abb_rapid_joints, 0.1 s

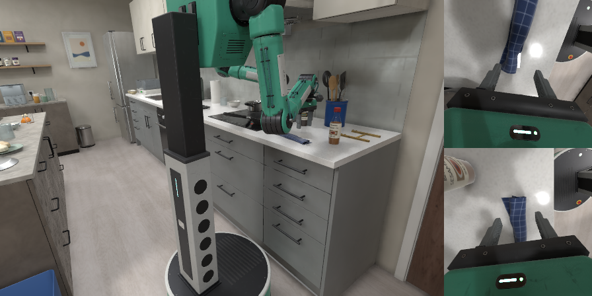R joints 2 6 -13 110 7 -110 115, 451 -195 97, 1 0 -100, -99 16 0, 66. L joints 57 15 -93 91 57 -80 -19, 483 -19 96, 0 1 -100, -99 16 0, 66. Torso joints 945. Base. Camera -603 -831 414, 59 73 -34, 76 -65 -5
T_ROB_R: MoveAbsJ [2.2,6.1,-13.3,109.6,6.9,-109.6,114.5], vmax, fine, tool0;
T_ROB_R: g_MoveTo 65.6;
T_ROB_L: MoveAbsJ [57.2,14.9,-93.2,90.8,57.3,-80.1,-19.4], vmax, fine, tool0;
T_ROB_L: g_MoveTo 65.6;
Set_torso [945.3];
Set_base [0.0,0.0,0.0];

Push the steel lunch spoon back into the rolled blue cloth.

T_ROB_R: MoveAbsJ [2.0,5.3,-12.8,109.3,7.9,-108.7,114.3], vmax, fine, tool0;
T_ROB_R: g_MoveTo 25.6;
T_ROB_L: MoveAbsJ [56.4,16.5,-92.4,91.0,57.7,-77.5,-21.1], vmax, fine, tool0;
T_ROB_L: g_MoveTo 25.6;
Set_base [0.1,0.0,0.0];
